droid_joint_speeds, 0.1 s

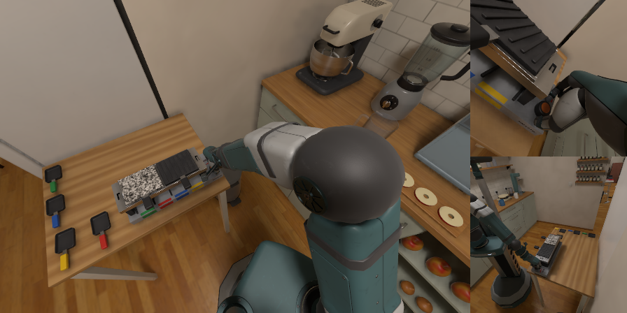R joints -65 27 117 -1 1, 274 495 54, -1 0 -100, 43 90 0, 23, tips 15 20 124, 16 72 125, 7 44 66. Torso joints 639. Base. Head 33 56. Camera 0 212 698, 47 30 -83, 54 -84 0

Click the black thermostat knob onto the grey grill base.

[0.00, 0.00, 0.00, 0.00, 0.00, 0.76, 0.000, 0.000, 0.000, 0.000, 0.000, 0.000, -0.010, 0.005, 0.013, 0.000, 0.000, 0.000, 0.00, 0.00, 0.00]
